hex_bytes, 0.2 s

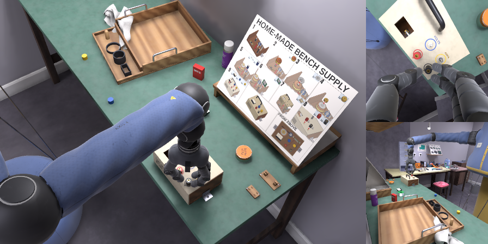R 13 1046 563, -1 100 0, 100 1 -6, 20, tips 0 -22 177, 15 21 178, -15 20 178. Base. Camera 1159, 0 80 59, 100 0 0

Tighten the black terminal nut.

7EE80F8097F77F0377E0B800800800800800800800800800800800800
